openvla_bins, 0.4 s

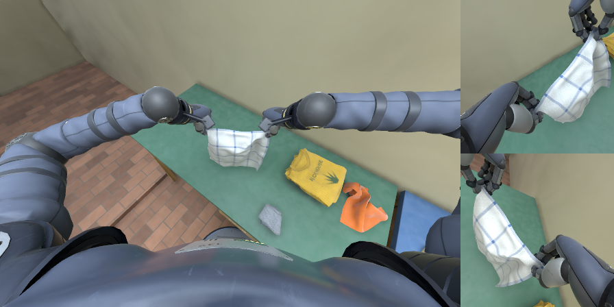R 129 -66 534, 0 52 85, -33 -81 49, 0, tips 15 44 122, 22 55 125, 4 54 124, -12 51 122, -28 52 109. L -89 -75 539, 0 53 85, -42 77 -48, 0, tips 15 -46 122, 21 -57 125, 4 -55 124, -13 -53 122, -28 -55 109. Base. Head 3 58. Camera 1528, 0 -53 -85

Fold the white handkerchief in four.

127 156 122 127 128 128 0 128 128 128 128 128 128 128 128 128 128 128 128 128 128 128 126 155 122 128 128 128 0 128 128 128 128 128 128 128 128 128 128 128 128 128 128 128 128 128 128 128 128
